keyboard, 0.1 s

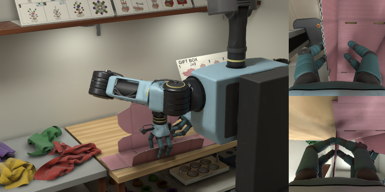R 100 784 1774, -78 49 -38, 43 1 -90, 0, tips 19 -8 126, 19 4 125, -19 5 126, -19 -10 127. L 40 789 1588, -2 100 2, -45 -3 89, 45, tips 19 34 131, 19 -27 130, -19 -27 130, -19 27 130. Base. Camera 827, -1 32 95, 100 3 0

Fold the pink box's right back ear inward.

L> r1 s2 i1 j1 z13 thumb 0 -3 0 index 0 8 0 middle 0 6 0 ring 0 -4 0
